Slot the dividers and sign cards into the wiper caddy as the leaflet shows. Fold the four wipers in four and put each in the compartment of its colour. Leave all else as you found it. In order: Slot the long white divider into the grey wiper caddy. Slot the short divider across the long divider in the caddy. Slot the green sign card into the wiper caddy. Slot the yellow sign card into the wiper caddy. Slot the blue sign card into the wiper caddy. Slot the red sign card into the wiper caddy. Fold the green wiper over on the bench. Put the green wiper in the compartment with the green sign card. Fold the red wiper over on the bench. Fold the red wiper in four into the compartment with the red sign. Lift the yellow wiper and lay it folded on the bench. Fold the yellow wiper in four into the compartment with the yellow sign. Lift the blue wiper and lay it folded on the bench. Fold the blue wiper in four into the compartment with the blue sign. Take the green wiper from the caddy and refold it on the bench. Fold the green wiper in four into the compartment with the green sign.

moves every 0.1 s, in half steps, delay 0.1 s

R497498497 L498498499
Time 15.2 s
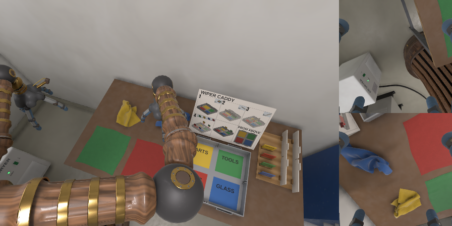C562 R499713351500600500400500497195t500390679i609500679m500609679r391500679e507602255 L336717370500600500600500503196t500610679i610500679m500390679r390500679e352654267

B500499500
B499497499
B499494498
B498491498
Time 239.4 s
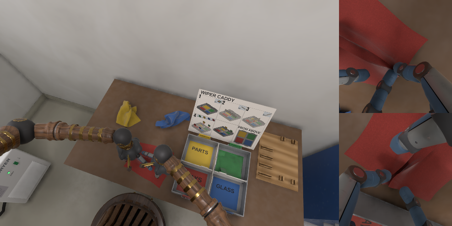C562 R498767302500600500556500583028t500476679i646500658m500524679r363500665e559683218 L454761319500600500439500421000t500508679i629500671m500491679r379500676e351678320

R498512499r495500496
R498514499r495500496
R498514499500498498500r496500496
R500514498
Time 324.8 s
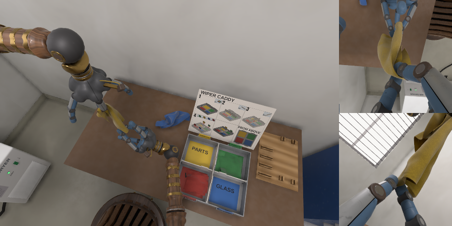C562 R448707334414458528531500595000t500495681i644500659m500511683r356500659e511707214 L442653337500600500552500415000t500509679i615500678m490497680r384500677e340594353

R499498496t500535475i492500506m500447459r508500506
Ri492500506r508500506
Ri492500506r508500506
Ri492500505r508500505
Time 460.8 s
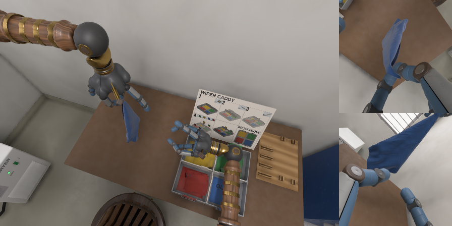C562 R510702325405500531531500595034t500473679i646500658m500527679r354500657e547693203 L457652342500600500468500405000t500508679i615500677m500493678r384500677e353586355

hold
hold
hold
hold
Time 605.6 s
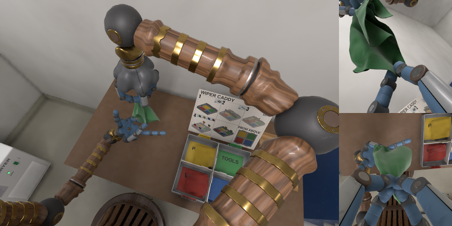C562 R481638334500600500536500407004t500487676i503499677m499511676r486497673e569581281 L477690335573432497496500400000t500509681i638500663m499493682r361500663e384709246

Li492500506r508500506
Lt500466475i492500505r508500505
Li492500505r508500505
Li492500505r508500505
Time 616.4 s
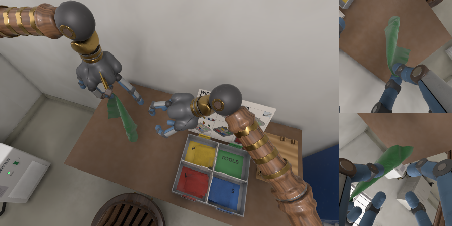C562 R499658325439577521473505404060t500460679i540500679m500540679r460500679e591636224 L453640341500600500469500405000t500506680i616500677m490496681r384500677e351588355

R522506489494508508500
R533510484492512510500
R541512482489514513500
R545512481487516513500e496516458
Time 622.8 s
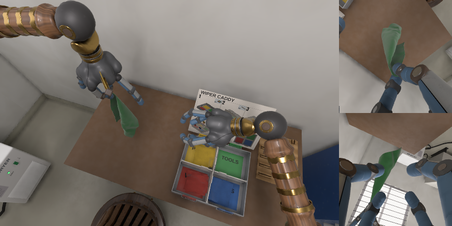C562 R525665317428565525449474418060t500460679i540500679m500540679r460500679e587646199 L453640341500600500469500405000t500506680i616500677m490496681r384500677e350588355

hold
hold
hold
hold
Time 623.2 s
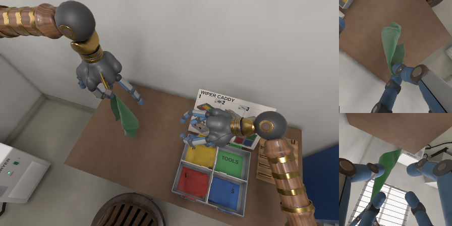C562 R525665317428565525449474418060t500460679i540500679m500540679r460500679e587646199 L453640341500600500469500405000t500506680i616500677m490496681r384500677e350588355

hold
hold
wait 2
Rt500492503i513500504m500508503r488500504
Rt500471507i541500507m500530506r460500507
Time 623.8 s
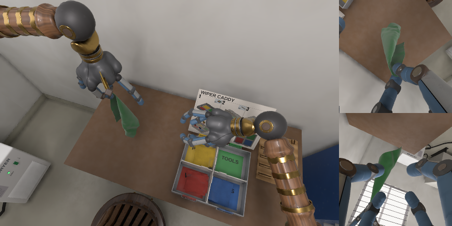C562 R525665317428565525449474418061t500460679i540500679m500540679r459500679e587646199 L453640341500600500469500405000t500506680i616500677m490496681r384500677e350588355

Rt500446504i574500497m500552504r426500497
Rt500443497i581500482m500557497r419500482
Rt500463494m500542494
Rt500480494
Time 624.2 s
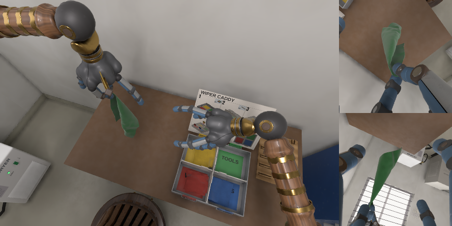C562 R525665317428565525449474418176t500400682i621500675m500596683r380500675e587646199 L453640341500600500469500405000t500506680i616500677m490496681r384500677e350588355

Ri516500489r484500489
Rt500496499i512500490r488500490
Rt500501500r491500493
hold
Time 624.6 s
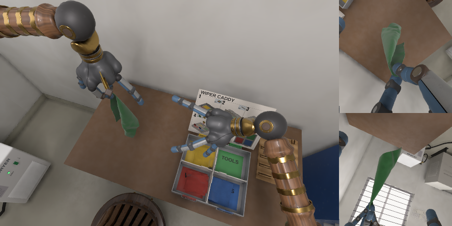C562 R525665317428565525449474418195t500388678i643500660m500609679r357500660e587646199 L453640341500600500469500405000t500506680i616500677m490496681r384500677e350588355

Rr495500496
Rt500503500m500498499r498500498
R494502499495504505500t500508500m500492499
R492506500490510509500t500512500m500489499
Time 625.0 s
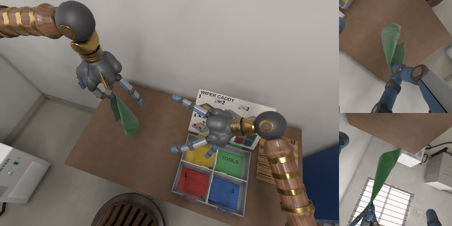C562 R524665317427564525449473419195t500392679i646500657m500608679r354500658e587647199 L453640341500600500469500405000t500506680i616500677m490496681r384500677e350588355

R492508500488514509500t500511500m500489500
R492506500488514511500t500508500m500488500
R492506500486512511500t500506500m500488500
R492508500486512511500t500505500m500488500
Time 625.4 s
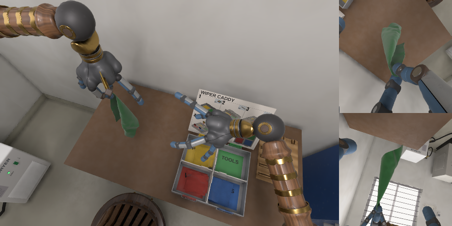C562 R523667317425561526444461427167t500406679i646500657m500592679r354500658e586649198 L453640341500600500469500405000t500506680i616500677m490496681r384500677e350588355

R490508500486512511500t500506500m500488500
R492508500484514512500t500507500m500488500e498502500
R492508500484514512500t500508500m500488500
R492508500484514512500t500508500m500488500
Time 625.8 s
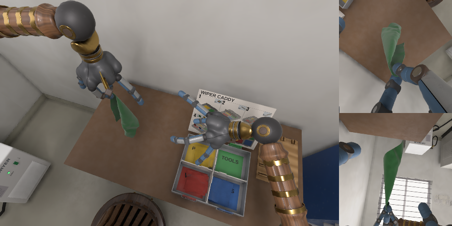C562 R522669318422557526441447439144t500414679i646500657m500578679r354500658e585651197 L453640341500600500469500405000t500506680i616500677m490496681r384500677e350588355

R490508500484514512500t500508500m500488500
R492508500483512514500t500508500m500488500
R492510500483512514500t500509500m500488500
R490510500482512512500t500508500m500488500e499504502
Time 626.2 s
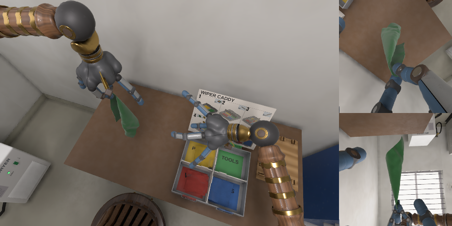C562 R521671318419552527442434453119t500424679i646500657m500563679r354500658e583653196 L453640341500600500469500405000t500506680i616500677m490496681r384500677e350588355

R490510500482514512500t500510500m500488500e499502504
R492510500481514515500t500512500m500488500e498504500
R492510500481512515500t500512500m500488500
R490508500481512515500t500512500m500488500
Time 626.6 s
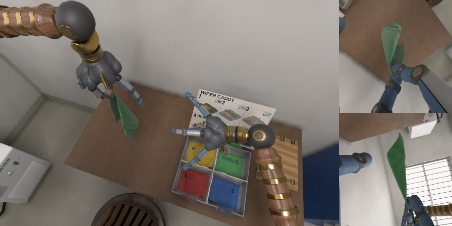C562 R519673319417548528445423467095t500436679i646500657m500551679r354500658e583654195 L453640341500600500469500405000t500506680i616500677m490496681r384500677e350588355

R490510500481512515500t500513500m500488500
R490512500481512515500t500513500m500488500
R490510500479512515500t500513500m500488500
R490510502479512515500t500513500m500487500e499502506
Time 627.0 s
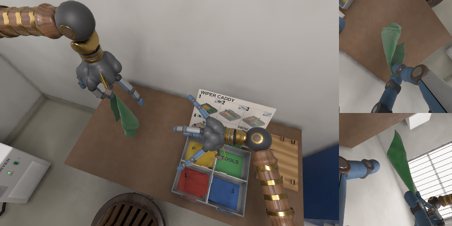C562 R517676319414542529453412488061t500454679i646500657m500535679r354500658e581657194 L453640341500600500469500405000t500506680i616500677m490496681r384500677e350588355

R490510502479512515500t500513500m500494500
R490510500477510516500t500513500m500495500
R490510500477510518500t500507499m500498499
R490512500479510517500t500506497i498500502m500487495r502500502
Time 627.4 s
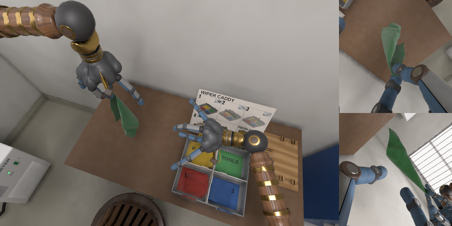C562 R516678320412536530464407508036t500471679i646500657m500526679r354500658e580658194 L453640341500600500469500405000t500506680i616500677m490496681r384500677e350588355

R490512500479510515500t500502500i501500500m500499500r500500499e497504505
R490510500477510516500t500503499i500500501m500496498r500499500e502500508
R490510500477508516500t500511495i495500504m500486492r504500503e498504509
R490512500477508518500t500502501i499500500m500503501r499500499e496508509
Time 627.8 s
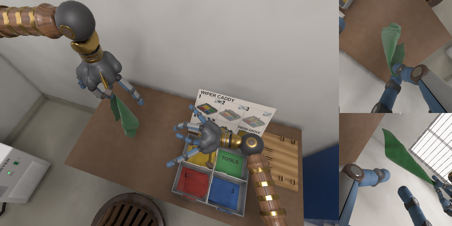C562 R514681320410530531478406527025t500475678i646500657m500520677r355500658e579659194 L453640341500600500469500405000t500506680i616500677m490496681r384500677e350588355

R490510500477508518500t500502499i501500499m500497499r501500501
R490510500477508516500t500494503i506500494m500511505r497500497
R490510502477506516500t500498502i505500496
R490512500477506516500i505500496
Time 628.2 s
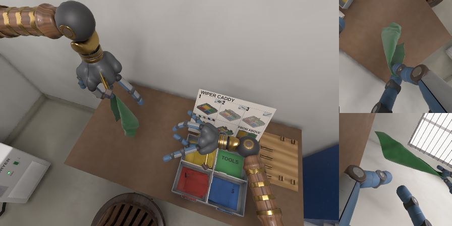C562 R513684321408524531492411545023t500477677i641500662m500519677r355500658e578661195 L453640341500600500469500405000t500506680i616500677m490496681r384500677e351588355

R488512501477506516500i503500497e498504509
R490510500477506518500i503500497e498504511
R490510500477506516500
R490510500477504516500
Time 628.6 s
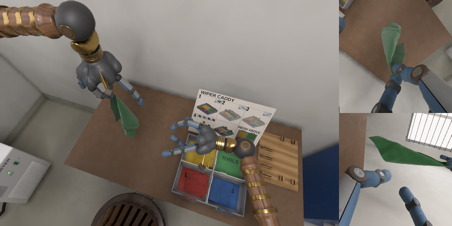C562 R511686321407518532506421561028t500476679i645500659m500523678r354500657e578662195 L453640341500600500469500405000t500506680i616500677m490496681r384500677e351588355

R490510502477504516500
R490510502477504516500
R490510500479504515500e499504513
R490510500479504515500e499504513
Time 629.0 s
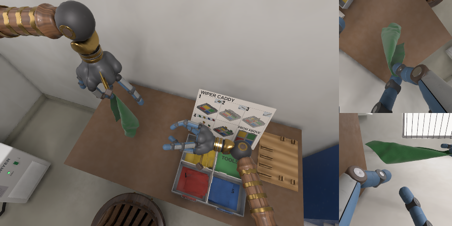C562 R509689322406512532517435574028t500476679i646500658m500524678r354500657e577663196 L453640341500600500469500405000t500506680i616500677m490496681r384500677e351588355

R490510500479502515500e497506513
R490510500479502515500e497506515
R490510500479502515500
R492510500479502515500e488518511
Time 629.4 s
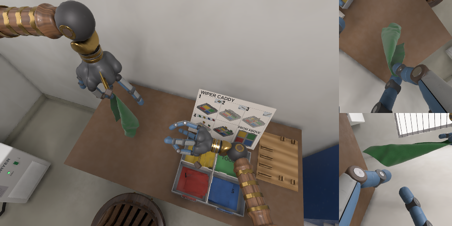C562 R508691323405506532525450583028t500476679i646500658m500524678r354500657e576665198 L453640341500600500469500405000t500506680i616500677m490496681r384500677e351588355

R492508500481500515500e477530507
R490508500480500513500e479526509
R490510500480500513500e481524508
R490508500480500513500e475530508
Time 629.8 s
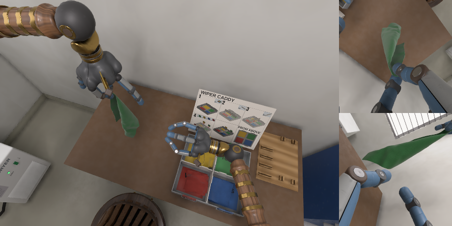C562 R506693323405501532530468590028t500476679i646500658m500524678r354500657e572670198 L453640341500600500469500405000t500506680i616500677m490496681r384500677e351588355

R492508502480500513500
R492508502482500512500
R492508500482500512500e486518509
R492506500482500512500e475528508
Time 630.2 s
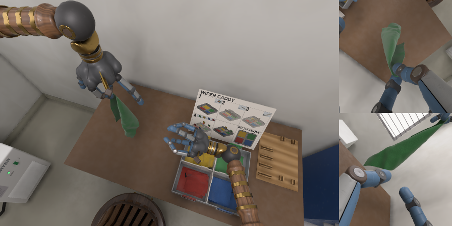C562 R505695324405496532532485593028t500476679i646500658m500524678r354500657e568675199 L453640341500600500469500405000t500506680i616500677m490496681r384500677e351588355

R492506500484498512500e480522511
R492506500486498511500e493508514
R492504500491500506500e498502511
R496502499496500501500e499500506
